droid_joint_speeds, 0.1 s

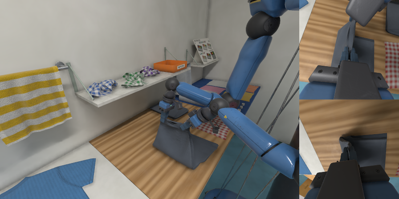R joints -5 6 110 1 -103 37, 509 -177 953, 23 4 -97, -52 -84 -15, 8. L joints -54 -7 116 -19 -69 22, 393 -105 960, 61 -33 -72, -53 -85 -5, 9. Torso joints 756. Base. Camera 430 536 1408, 19 -89 -41, -98 -18 -6

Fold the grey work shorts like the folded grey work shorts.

[-0.02, 0.00, 0.00, -0.01, 0.00, 0.01, 0.92, 0.01, -0.01, 0.01, 0.01, 0.01, -0.01, 0.94, 0.000, -0.102, -0.164, 0.00]
